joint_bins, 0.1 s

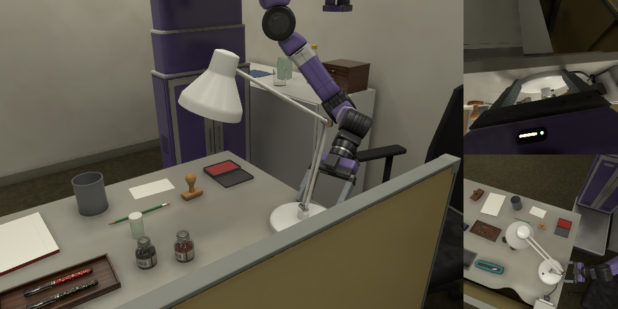R joints -50 37 86 104 -62 -61 32, 791 -257 19, 20 -72 -67, 96 27 0, 100. Torso joints 379. Camera 1369 -900 553, -77 49 -41, 55 83 -3

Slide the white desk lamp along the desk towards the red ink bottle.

135 130 126 124 126 129 130 232 128
